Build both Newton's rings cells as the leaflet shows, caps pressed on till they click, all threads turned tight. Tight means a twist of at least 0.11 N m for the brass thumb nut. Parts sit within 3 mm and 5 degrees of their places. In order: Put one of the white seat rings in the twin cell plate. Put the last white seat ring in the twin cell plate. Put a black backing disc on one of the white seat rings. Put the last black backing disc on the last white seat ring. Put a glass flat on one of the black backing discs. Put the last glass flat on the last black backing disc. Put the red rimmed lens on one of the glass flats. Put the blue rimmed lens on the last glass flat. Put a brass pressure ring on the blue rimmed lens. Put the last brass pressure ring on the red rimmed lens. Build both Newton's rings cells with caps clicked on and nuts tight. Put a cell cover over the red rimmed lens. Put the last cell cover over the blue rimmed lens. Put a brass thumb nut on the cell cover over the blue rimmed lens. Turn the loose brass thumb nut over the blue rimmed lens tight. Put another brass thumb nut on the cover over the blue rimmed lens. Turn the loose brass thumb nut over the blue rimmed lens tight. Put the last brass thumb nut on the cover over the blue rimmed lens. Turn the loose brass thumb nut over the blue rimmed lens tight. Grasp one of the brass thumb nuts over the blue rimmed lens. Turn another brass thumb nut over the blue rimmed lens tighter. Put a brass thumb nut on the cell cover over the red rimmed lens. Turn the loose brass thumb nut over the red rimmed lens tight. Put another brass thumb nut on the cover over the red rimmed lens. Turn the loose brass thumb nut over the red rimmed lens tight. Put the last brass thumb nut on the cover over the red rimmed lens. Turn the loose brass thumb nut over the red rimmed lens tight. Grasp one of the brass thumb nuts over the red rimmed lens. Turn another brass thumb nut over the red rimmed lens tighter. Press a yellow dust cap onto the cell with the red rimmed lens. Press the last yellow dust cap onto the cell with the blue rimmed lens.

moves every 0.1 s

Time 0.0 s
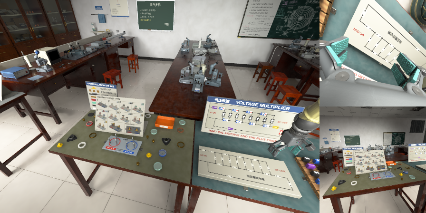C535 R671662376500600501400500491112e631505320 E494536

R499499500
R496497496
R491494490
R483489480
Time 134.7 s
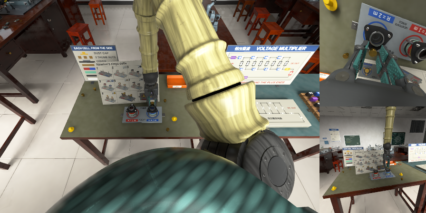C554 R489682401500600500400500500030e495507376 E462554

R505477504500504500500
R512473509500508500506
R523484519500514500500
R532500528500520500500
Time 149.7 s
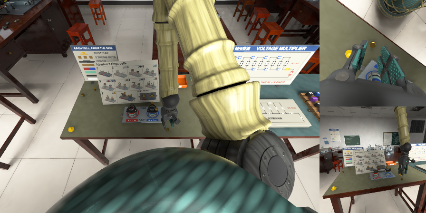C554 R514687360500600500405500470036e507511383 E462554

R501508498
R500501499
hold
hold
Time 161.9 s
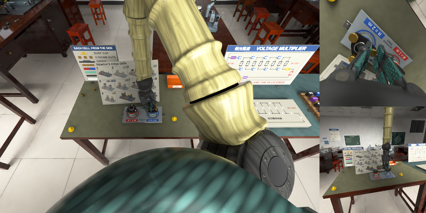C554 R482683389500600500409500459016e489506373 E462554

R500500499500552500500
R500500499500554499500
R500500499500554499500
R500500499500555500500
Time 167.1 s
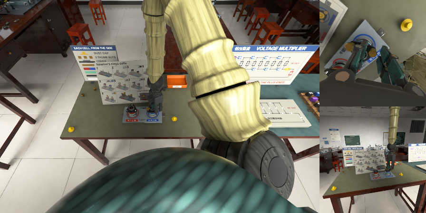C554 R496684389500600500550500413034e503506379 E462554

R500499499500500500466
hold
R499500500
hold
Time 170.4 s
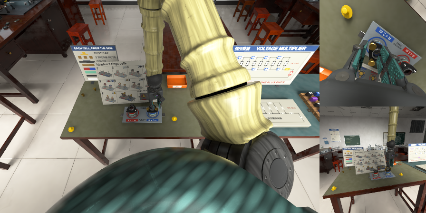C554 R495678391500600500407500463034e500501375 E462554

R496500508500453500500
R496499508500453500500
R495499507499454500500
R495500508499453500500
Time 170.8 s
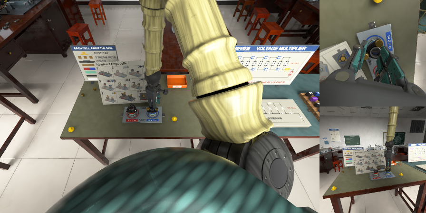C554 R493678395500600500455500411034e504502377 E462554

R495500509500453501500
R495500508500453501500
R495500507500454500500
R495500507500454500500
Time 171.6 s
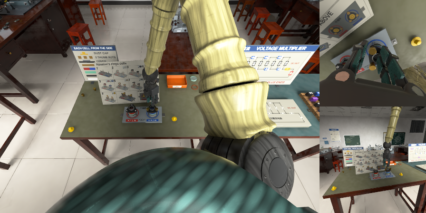C554 R489680401500600500569500428034e517508384 E462554

R499509499
hold
hold
hold
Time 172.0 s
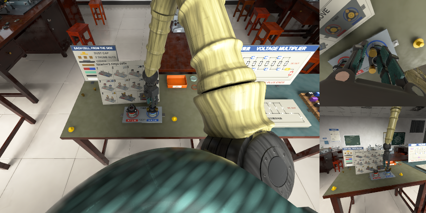C554 R489683401500600500571500429034e515510385 E462554

R500500500500500500466
R499500500
hold
hold
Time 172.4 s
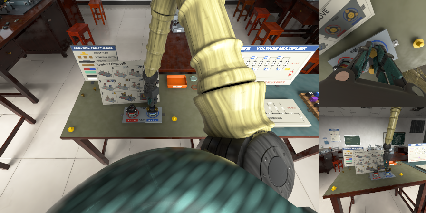C554 R489684401500600500571500429016e515510385 E462554

R500499500500503500500
R500499500500522500500
R500499500500542500500
R499499500501551499500
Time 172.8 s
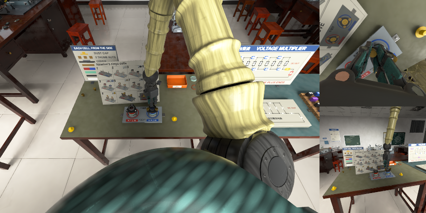C554 R489684401499600499544500410016e512509384 E462554

R499499500501552499500
R499499500500551499500
R500499500500551499500
R500499500501552499500
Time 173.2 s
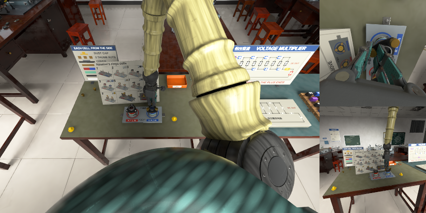C554 R489684401500600500466500406016e504508381 E462554

R500499500501552499500
R499499500500552499500
R500499500500551499500
R500499500501551499500
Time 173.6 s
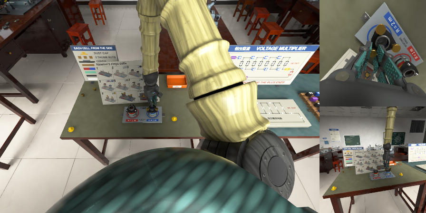C554 R489684401500600499409500459016e499508379 E462554

R500499500501551499500
R499499500501552500500
R499499500500553500500
R500499500500553500500
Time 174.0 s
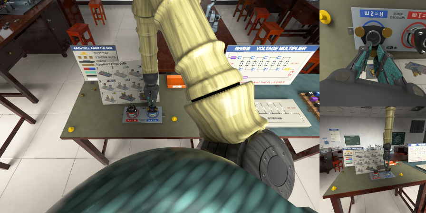C554 R489684401500600500407500536017e493508377 E462554

R499499500501553499500
R499499500501552499500
R499499500500552500500
R500499500500553500500
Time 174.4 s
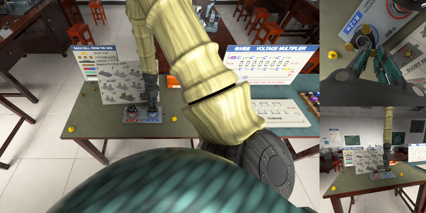C554 R489684401500600500461500592017e487509374 E462554

R500499500500549500500
R499499500500530499500
R499499500500511499500
hold
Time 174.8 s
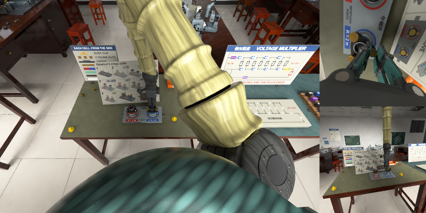C554 R489684401500600499507501600016e480510370 E462554

hold
R500499500501499500518
hold
hold
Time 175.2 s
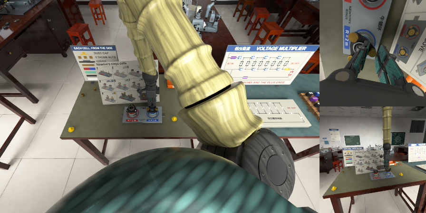C554 R489683401500600500507500600034e480510370 E462554

R500500499
R500496499
R500488499
R496482493500493500500
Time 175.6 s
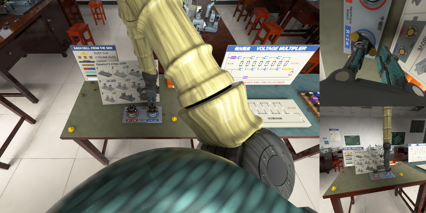C554 R489682401500600500506500600034e480508369 E462554

R490482483500482500500
R485485475499473500500
R483489471499469500500
R483492470500468500500
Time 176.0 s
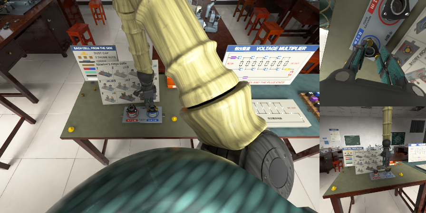C554 R483674391500600500470500595034e480500364 E462554

R482492470500467500500
R483492471499468500500
R483492471499469500500
R486494476499475500500
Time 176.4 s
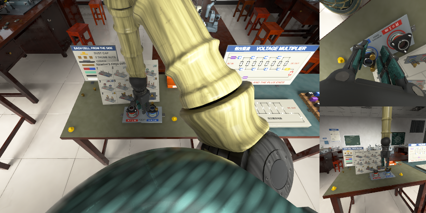C554 R475671378500600500428500570034e479495359 E462554

R490496483500482500500
R494498491500490501500
R498499496499496501500
hold
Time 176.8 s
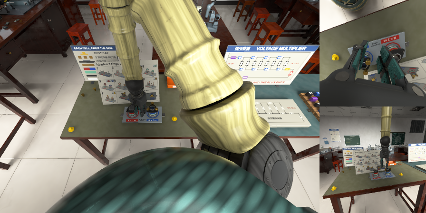C554 R473670373500600500417500555034e478493357 E462554

hold
R500500500
B504500502
B515500509
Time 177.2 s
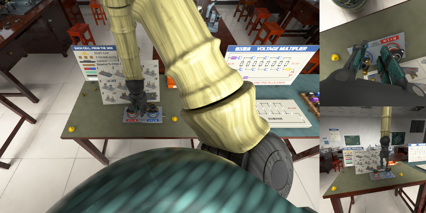C554 R472670374499600500417500555034e478493358 E462554

R499500501500500499500 B529500513
B537500509
B536499508
R501500499 B527499504
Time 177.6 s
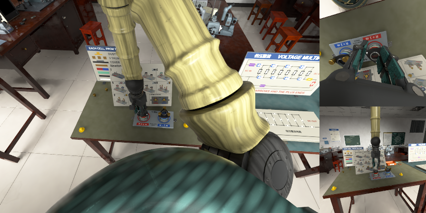C554 R473670373501600500417501555034e479493355 E462554

B514499499
hold
hold
hold
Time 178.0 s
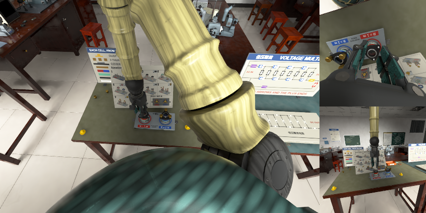C553 R472670374500600500417500555034e477493357 E462554

hold
hold
hold
hold
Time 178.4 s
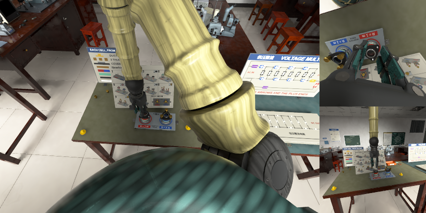C554 R473670373500600500417500555034e478493356 E462554

hold
hold
R499492500500500500503 B500500500
R497484501
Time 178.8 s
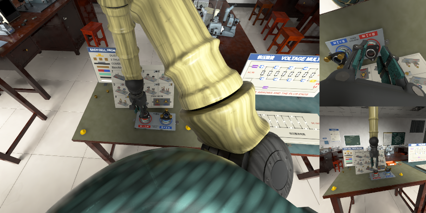C554 R473669373500600500417500555037e478492355 E462554

R484486509500497500500
R469493519500495500500
R459501526500494500500
R456506527500493500500
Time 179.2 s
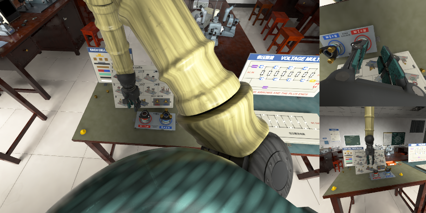C554 R461665381500600500413500550037e470492348 E462554

R456506527500493500500
R455505527500493500500
R454506527501493500500
R455507527501493501500
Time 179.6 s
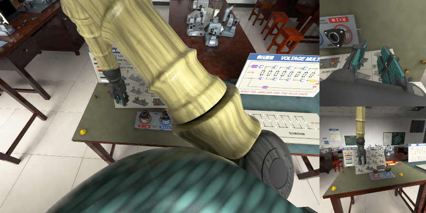C554 R443667391501600499409501541037e457502344 E462554

R456506527500493501500
R456506528500493501500
R456506527501492501500
R455506526501492501500
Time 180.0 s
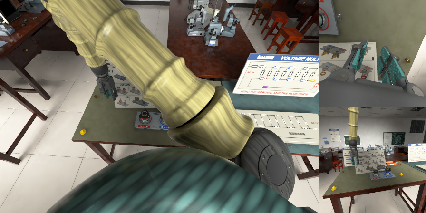C554 R421671405500600499404501529037e449513345 E462554

R455506527501493500500
R456506528501493500500
R456507527501493501500
R456507527500493501500
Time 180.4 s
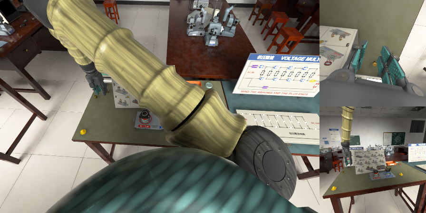C554 R401673417501600500402501519037e444528347 E462554

R456508527500493501500
R457512526501494501500
R465522522501495501500
R474531516501496501500
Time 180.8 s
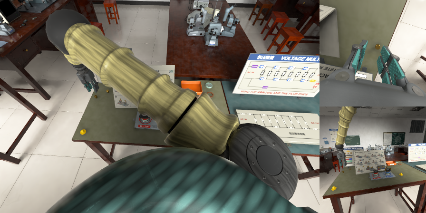C554 R383679428501600499400501509037e441549352 E462554

R486530509501497501500
R495522503
R500510501
hold
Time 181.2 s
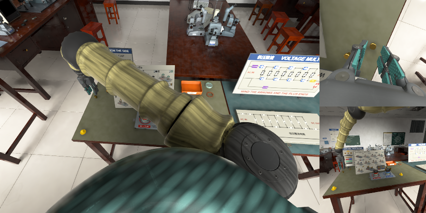C554 R380689430501600500400501507037e441562354 E462554

R501500500
hold
hold
hold
hold
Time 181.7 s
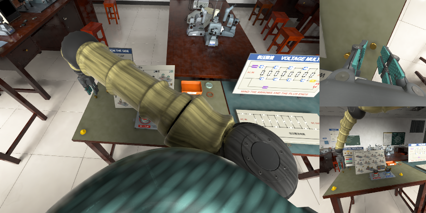C554 R380689431500600500400500507037e441561355 E462554

R501500500
R501500500
hold
hold
R500504499
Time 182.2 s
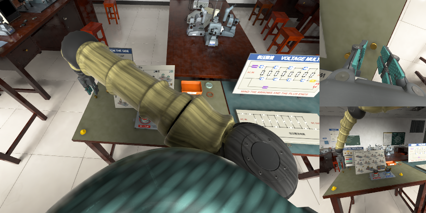C554 R380689431500600500400500507037e441561355 E462554

R499511499
R499519498500500501500
R500523498
R500519499
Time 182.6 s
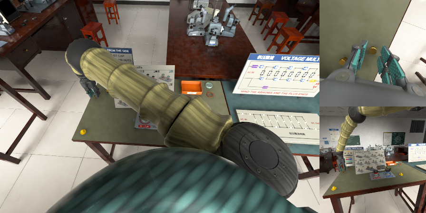C554 R380697430500600500400500507037e442567355 E462554

R500513499
R499506500
hold
hold
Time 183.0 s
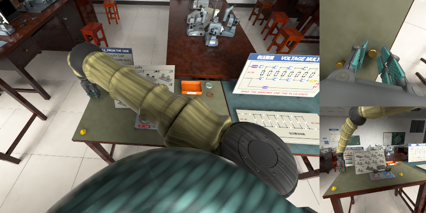C554 R379700430500600500400500507037e442571356 E462554

R501499499500500500463
hold
hold
hold
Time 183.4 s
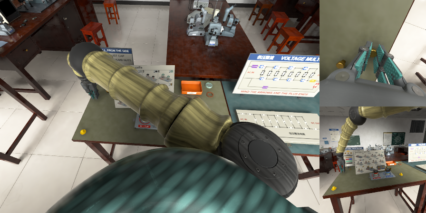C554 R380700430500600500400500507016e442570356 E462554

hold
hold
R502493498
R506486495
R516479487
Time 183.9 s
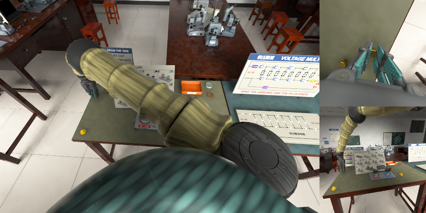C554 R381697429499600500400499507016e442566355 E462554

R527477479
R533475475e499445488
R535475473
R536475472
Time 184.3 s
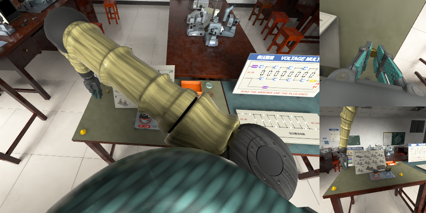C554 R394687419499600501400499507016e442541350 E462554

R536476472
R538477473
R540478475
R541480478
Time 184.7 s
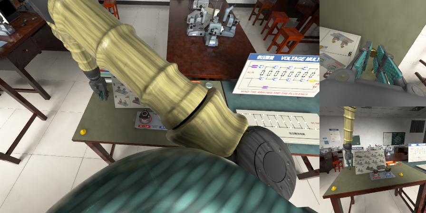C554 R411677407499600501400499507016e447521347 E462554

R544483481
R547489487
R550495493
R551500496
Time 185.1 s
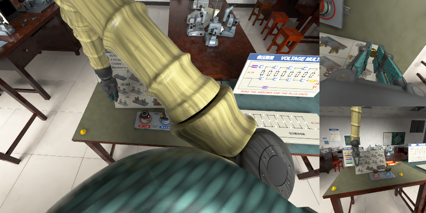C554 R431672401499600501400499507016e457508350 E462554

R550502495
R550503491
R549504489
R549505486
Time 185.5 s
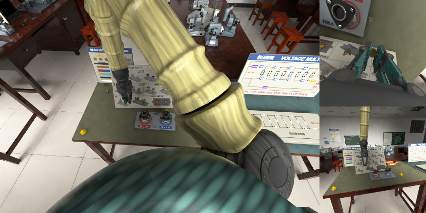C554 R453673398499600500400499507016e470503358 E462554

R548506484
R544507485
R540508486
R529510490
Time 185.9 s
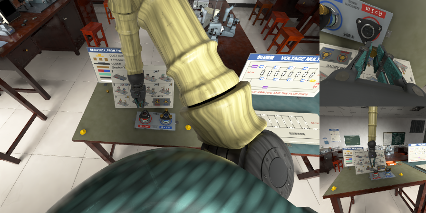C554 R473677391499600500400499507016e482502366 E462554

R516510494
R506506497
hold
hold
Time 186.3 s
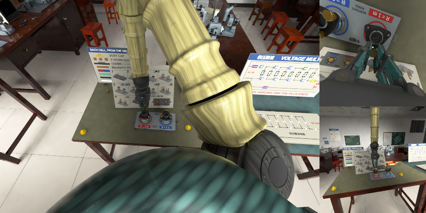C554 R477680389500600500400500507016e485504369 E462554

hold
R500504500
R500508500
R500508500
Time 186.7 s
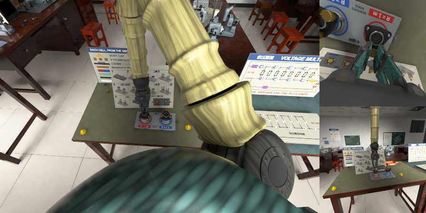C554 R477681389500600500400500507016e484505370 E462554

R500506500
hold
hold
R500502500500500500510
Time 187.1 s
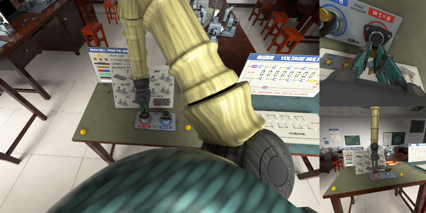C554 R477683390500600500400500507016e485507371 E462554

R500502500500500500507
hold
hold
R500499499
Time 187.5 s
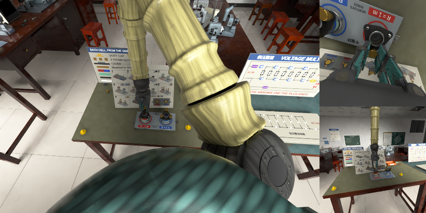C554 R477683389499600500400499507023e485507371 E462554

hold
hold
R496500488
R494499478
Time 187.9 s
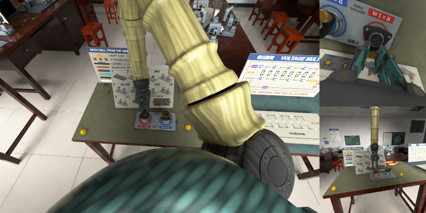C554 R477683387499600500400499507023e484507370 E462554

R500499483
R506499494
R507499510
R505500523
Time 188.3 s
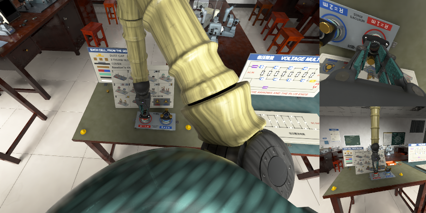C554 R478683384499600500400499507024e485506371 E462554

R505500529
R504500527
R499500518
R494500505
